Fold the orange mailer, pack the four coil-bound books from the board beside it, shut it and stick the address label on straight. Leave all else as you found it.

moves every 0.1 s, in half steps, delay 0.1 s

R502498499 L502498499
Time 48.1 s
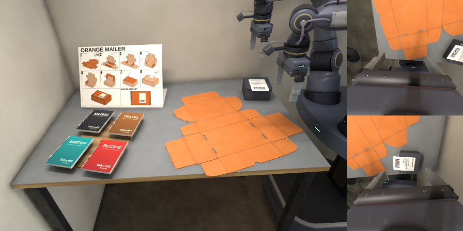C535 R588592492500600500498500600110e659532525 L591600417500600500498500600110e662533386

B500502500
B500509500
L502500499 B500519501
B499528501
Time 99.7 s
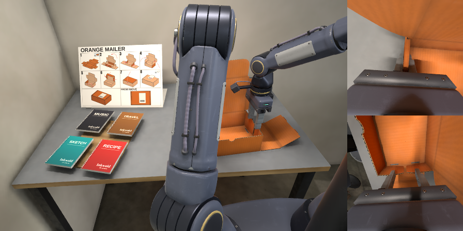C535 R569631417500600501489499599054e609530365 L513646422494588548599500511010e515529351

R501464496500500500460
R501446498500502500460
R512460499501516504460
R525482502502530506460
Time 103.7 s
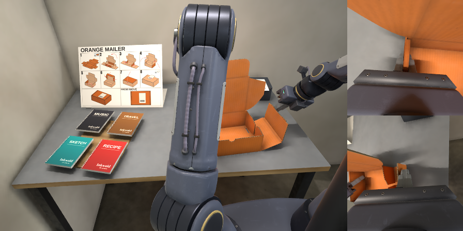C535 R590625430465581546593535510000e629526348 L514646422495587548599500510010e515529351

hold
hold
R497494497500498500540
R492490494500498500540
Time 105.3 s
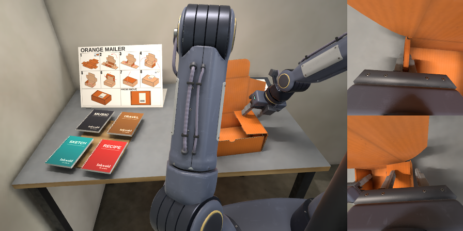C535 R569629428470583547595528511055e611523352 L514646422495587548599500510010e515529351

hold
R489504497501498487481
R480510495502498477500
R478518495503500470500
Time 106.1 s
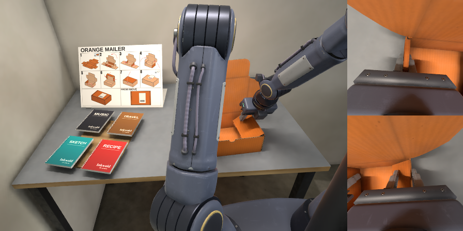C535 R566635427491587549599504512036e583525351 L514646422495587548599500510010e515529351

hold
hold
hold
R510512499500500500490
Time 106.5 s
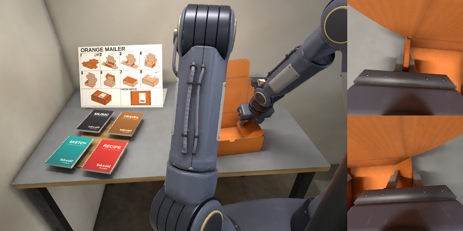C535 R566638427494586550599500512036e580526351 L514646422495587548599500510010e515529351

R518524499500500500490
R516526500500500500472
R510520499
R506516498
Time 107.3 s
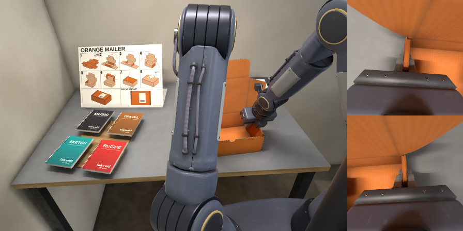C535 R569642427494586551599501511010e580527354 L514646422495587548599500510010e515529352

R495510497
R495508497
hold
hold
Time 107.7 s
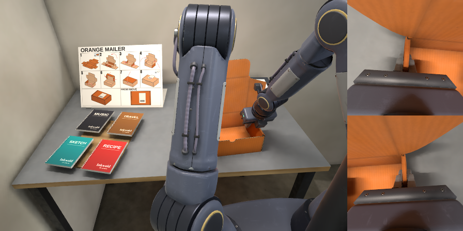C535 R569642427494586551599500511010e579527354 L514646422495587548599500510010e515529351

hold
hold
hold
R495516497
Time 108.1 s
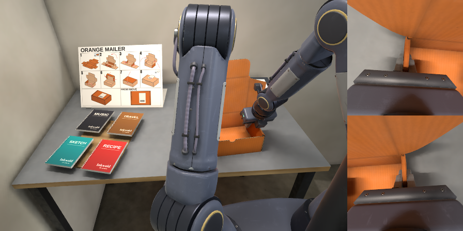C535 R569642427495586551599500511009e579527354 L514646422495587548599500510010e515529351

R495526497
R495532497 L499510498
R495534497496498501503 L498514494
R495534497496498501497 L498520494
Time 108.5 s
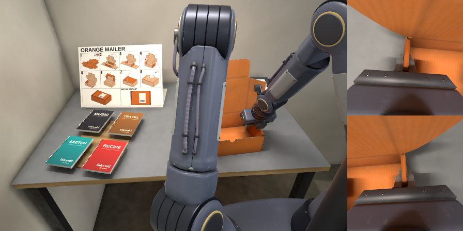C535 R569644428495586551599500510009e577528355 L514646422495587548599500510010e515529352

R495536497 L498526494504498501500
R493534498
R496526499501498502496
R494518500 L498518494
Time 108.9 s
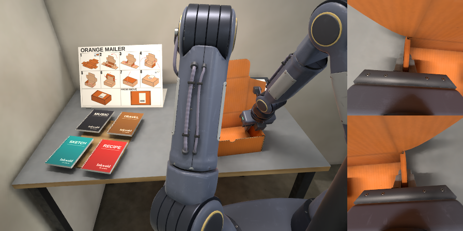C535 R569646427495587548599500510010e578529357 L514646422495587548599500511010e515529352

R494510502 L498510494
R494508502504498501497 L498508494
R494508502504498501506
hold
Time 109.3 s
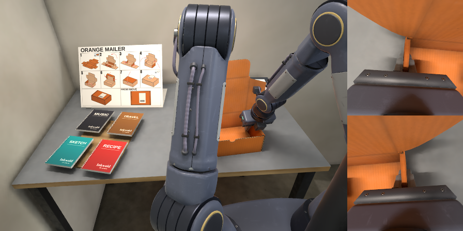C535 R569646427495588548599500511010e579529357 L514646421495588548599500511010e515529351

L499508498
hold
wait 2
R496502501507498502516 L499502498504500501540
R496496501 L499496498504500501540
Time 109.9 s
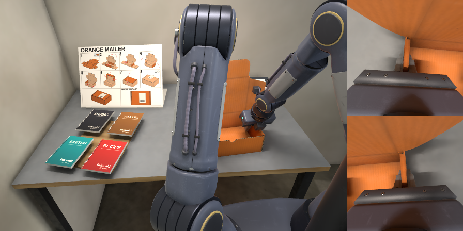C535 R569646427495588547599500511010e579529357 L514646421495587548599500511010e515529351

R498494501504500501500 L499492498504500501540
R498486501 L500484500504500501540
R499462496502500499500 L501456496502500499540
R499436490498500501500 L501426489498500499540e423466450
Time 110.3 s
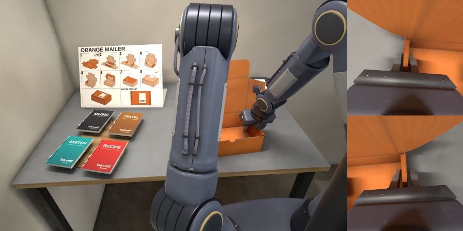C535 R568645427494587549599500512026e579528356 L514645421494587549599500511027e516528349

R500420485496500501500 L502408483496500499540e405466438
R502422485496498499500 L493412481494502500540e416476439
R503434487491490496500e546480463 L466432472492504502540e421484442
R503452487488480495500 L432456462491508504500e422492448
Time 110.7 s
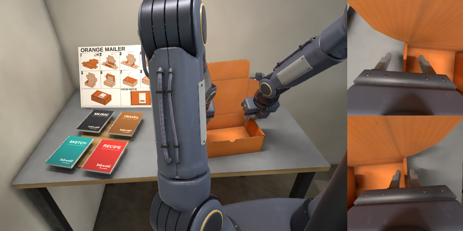C535 R568630425494588547599501512026e588522345 L513628418495588546599500511084e499522337

R503468489488472493500 L408476456489510507500
R505480488488470493500 L399486454489510507500
R503488489486470493500 L397492453489512507500
R503488489486470495500 L394492451489512507500
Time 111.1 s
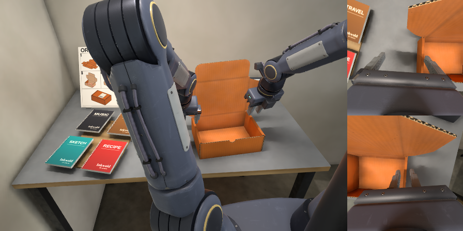C535 R569623423491592537596498529026e598520343 L497621410495591540600504504110e484520326

R503490489488468495500 L394494451487512507500
R505492488488468495500 L394494451488510509500
R505494488488468493500 L395492453488510509500
R504494491488470493500 L397492455490512509500
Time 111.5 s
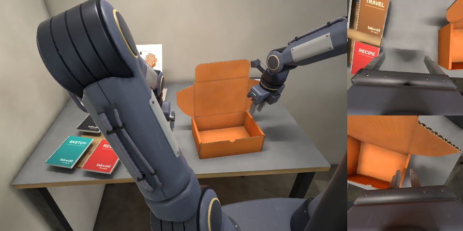C535 R570621421487596526587498550026e604521346 L475620400493594534600509496110e476521316

R504494491488470495500 L399492454489512507500
R506494490486470495500 L397492453489512507500
R508492490486468493500 L394492451490510509500
R507494488488470493500 L399498454490510509500
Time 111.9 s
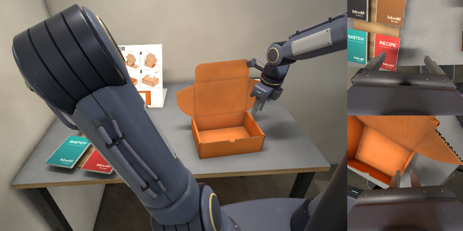C535 R571619419487598515573499568026e606522349 L453619391491596527598513486110e474522310

R505494488488470493500 L418524462489510507500
R506494490488470495500 L437546471493508506500
R505496495493482498500 L467538484
R503498495498494499500 L488514493499500502500
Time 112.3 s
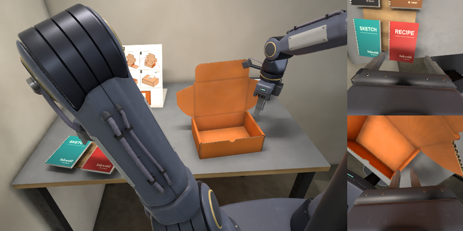C535 R572618417490599502555504583026e606523352 L435624383488597521596516478110e473522315

hold
hold
R502500499
hold
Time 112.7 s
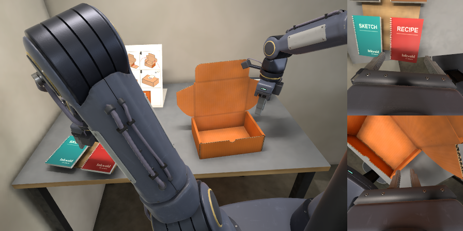C535 R572618417490600502554504584026e606523352 L434625382488597521596517478110e473522315

L504498499
R504500499
L504498499
hold
hold
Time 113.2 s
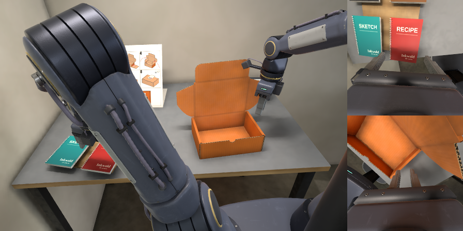C535 R572618417490600502554504584026e606523352 L435625383488597521596517478110e473522315

hold
L494532502
L488564503
L490572503
L496552501
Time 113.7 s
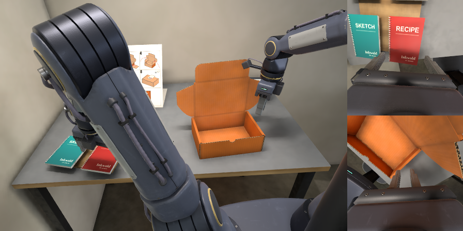C535 R572618417490600502554504584026e606523352 L433631383488597521596517478110e473523321

L496526499
L492508500
L490500501
L490500501499502496500
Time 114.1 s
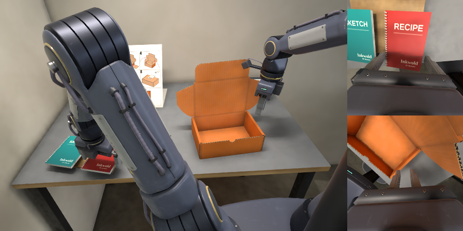C535 R572618417490600502554504584026e606523352 L432639384488597521596517478110e471525328

L494504500497500488500
L498508499495500481500
L502510499494500479500
L502508499497500480500
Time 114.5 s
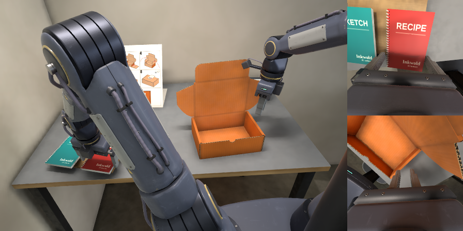C535 R572618417490600502554504584026e606523352 L430640384495598519597509478110e468527330

hold
hold
hold
hold
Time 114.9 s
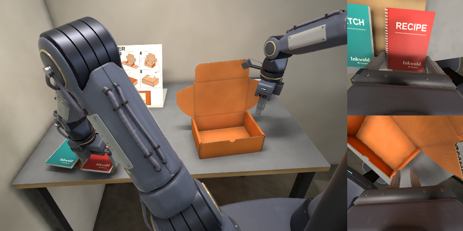C535 R572618417490600502554504584026e606523352 L430640384503598517597500478110e466528332

R498500501505494503475 L503502497499500498490
R496502501508486506500
R496502501508482506500 L503500497
R498502501508484506500 L503496497
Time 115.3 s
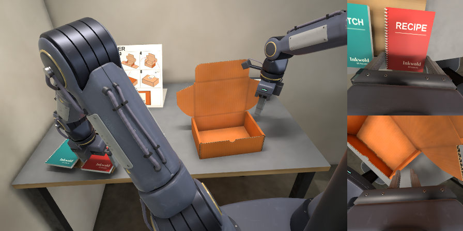C535 R571618417488599504550502586025e607523352 L430641384504598517597500478110e466528332

R496502501510484506500 L503474497
R496504499510484508500 L510452499500504500500
R496502499510484508500 L540442504501518502500
R496502501510484508500 L574448507501534502500
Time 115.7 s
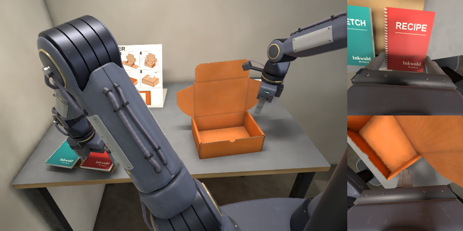C535 R570619418483598509540499592000e610523351 L431636384505598517597499477109e467527329

R496502501510482506500 L601460509500544500500
R496504501510482506500 L612468510500550500500
R496502499508484506500 L617472511500552500500
R494502500508484506500 L620472510502554499500
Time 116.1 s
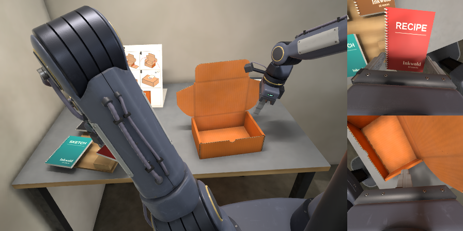C535 R569620418477596513527493596000e613523350 L452627386509599515584501446109e472523319

R496502501510484506500 L619476512499552498500
R494502500510482508500 L616478517499550498500
R496502499510482508500 L614484526499548498500
R496502499508484506500 L614488532502544499500
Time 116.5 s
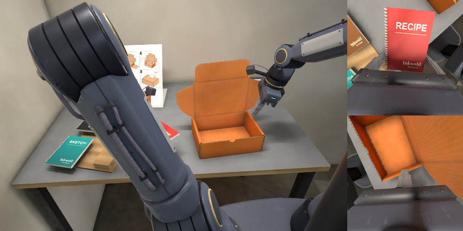C535 R568621418472595516517489598000e615523350 L473623389513599511563500422109e474522318

R494502502508484506500 L610494541502540499500e522502554
R494502500510484506500 L608496548499538498500
R494502500510484508500 L606500551499536498500
R496502499510484508500 L606502551502534499500
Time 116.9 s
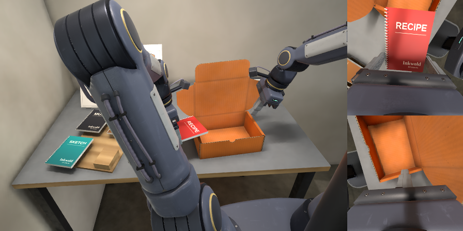C535 R567621419465592518505482598000e618524350 L498622399516599505534500406109e479523332

R496502499510482506500 L610504548502528499500
R493502498510482506500 L611504543502522499500
R493502498508484506500 L611506537501516498500
R496502499508486506500 L603506531501512498500
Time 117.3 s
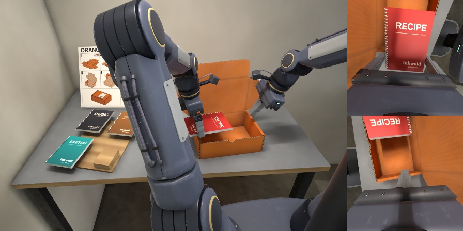C535 R565622419458589520494476597000e621525351 L521623409517599503515500401109e488526345

R496500499505490505500 L567504520
L524500506
hold
R499498498
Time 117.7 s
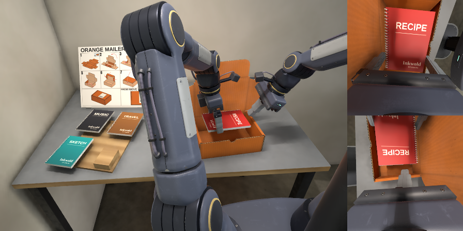C535 R565622419455587520489473596000e622525352 L533624412518598502511500401109e492528350

hold
hold
L498498499
R498498499 L496498499
hold
